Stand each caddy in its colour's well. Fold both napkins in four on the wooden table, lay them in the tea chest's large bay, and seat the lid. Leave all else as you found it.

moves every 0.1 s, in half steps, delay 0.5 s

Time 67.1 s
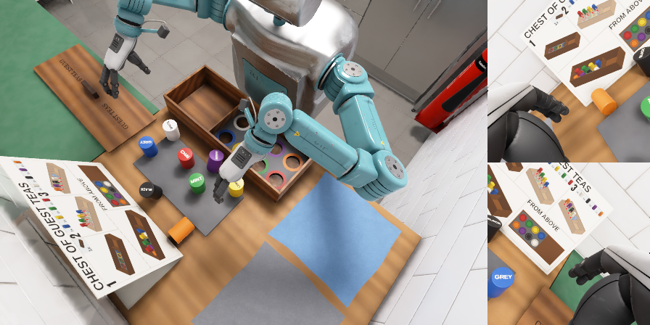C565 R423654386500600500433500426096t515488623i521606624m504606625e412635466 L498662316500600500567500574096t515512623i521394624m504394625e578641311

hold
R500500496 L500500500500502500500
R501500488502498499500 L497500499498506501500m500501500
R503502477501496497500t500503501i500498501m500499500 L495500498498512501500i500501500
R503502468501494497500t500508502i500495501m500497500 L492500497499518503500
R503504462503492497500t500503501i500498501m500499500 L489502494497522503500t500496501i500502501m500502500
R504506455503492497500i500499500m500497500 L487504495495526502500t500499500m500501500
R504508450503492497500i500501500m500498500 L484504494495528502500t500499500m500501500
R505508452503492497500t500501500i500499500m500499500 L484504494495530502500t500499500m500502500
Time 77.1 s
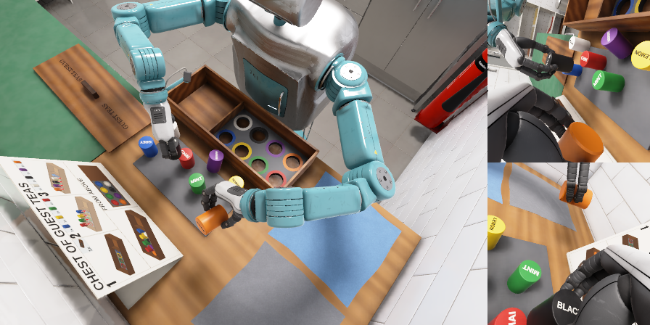C565 R455670346500600500513500401040t514518624i521572625m504574625e424642433 L490664295461587470561500421041t515482624i521426625m504426625e582652312

Rt502516497i500490498 B488507500
hold
R493502499
hold
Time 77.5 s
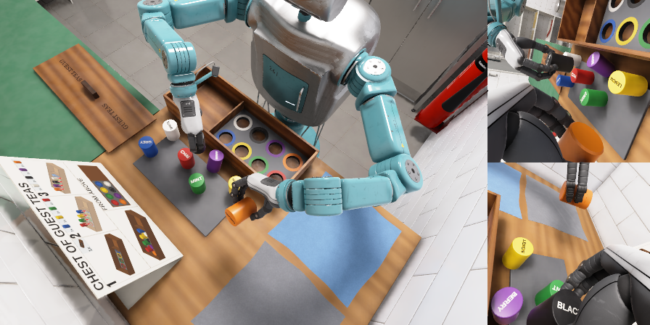C565 R476670352500600500513500401040t514518624i521572625m504574625e444642439 L511663301460586469561500421041t515482624i521426625m504426625e602652318

hold
hold
L498500501
hold
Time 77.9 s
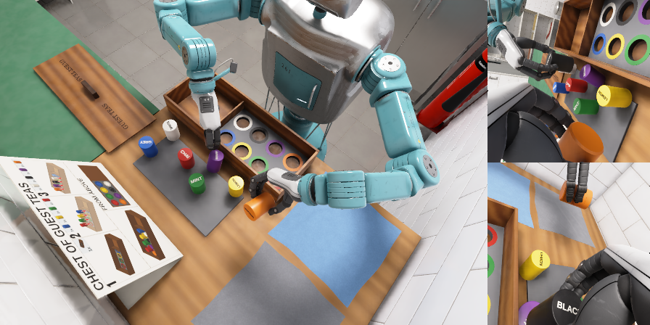C565 R481670354500600500513500401040t514518624i521572625m504574625e447642440 L515664302460586469561500421041t515482624i521426625m504426625e605652319

hold
hold
R509500505500498500500
R520500511
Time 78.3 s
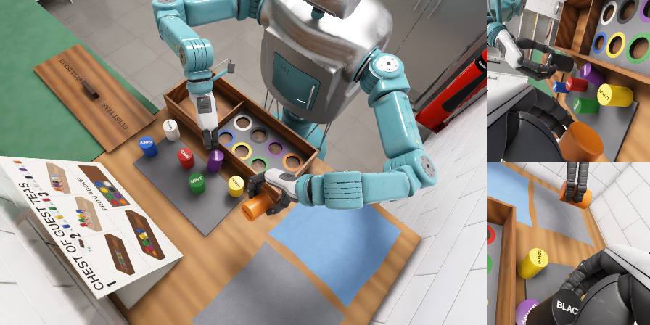C565 R481670354500600500513500401040t514518624i521572625m504574625e447642440 L515664302460586469561500421041t515482624i521426625m504426625e605652319

R535500520500496500500
R544500525500492500500
R552502529500492500500
R558504533500492500500
R562504536500490500500
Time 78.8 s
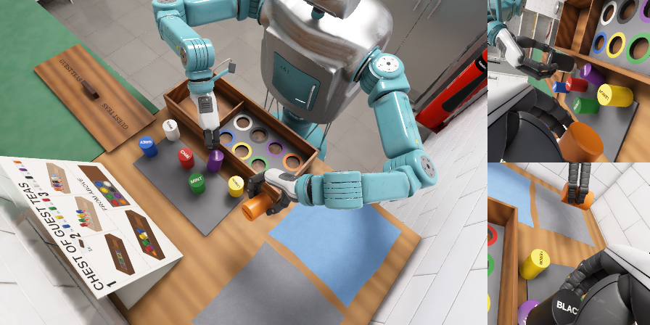C565 R483670355500600500514500401040t514518624i521572625m504574625e447642440 L515664302460586469561500421041t515482624i521426625m504426625e605652319

R562506536502490499500
R564510537502492499500e504494494
R565514539501492497500e504494494
R563520540501490497500
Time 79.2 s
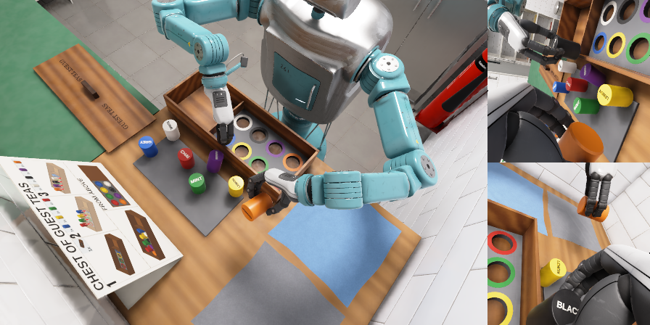C565 R494670361500600500520500402040t514518624i521572625m504574625e447642441 L515664302460586469561500421041t515482624i521426625m504426625e605652319

R558528538502492499500
R546536530502494499500t502516497i499490498
R533540520
R518546512
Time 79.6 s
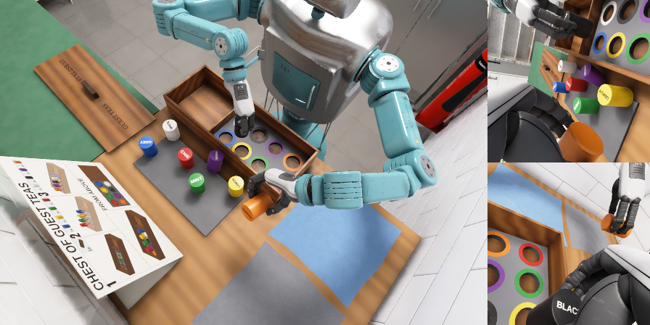C565 R508672369500600500526500403040t514518624i521572625m504574625e448641439 L515663302460586469561500421041t515482624i521426625m504426625e605652319

R510546507
R506540504
R503528501
R500514500
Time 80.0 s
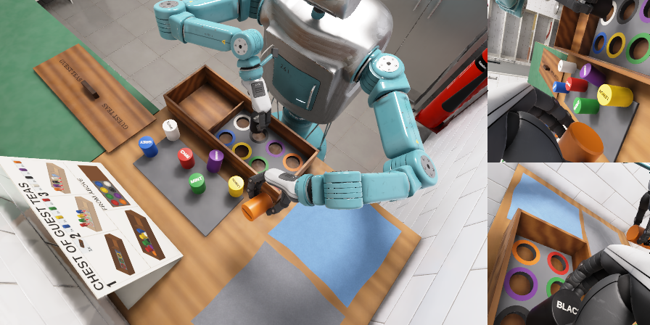C565 R518680375501600501530501405040t515518624i521572625m504573625e449644437 L515664302460586469561500421041t515482624i521426625m504426625e605652319

R500504500
hold
hold
R500502500
